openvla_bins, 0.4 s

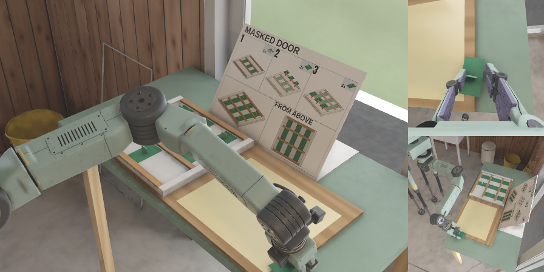R 192 260 1049, 24 51 83, 65 55 -53, 41. Camera 854, -1 -82 -58

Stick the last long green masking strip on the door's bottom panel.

129 129 127 128 128 128 88
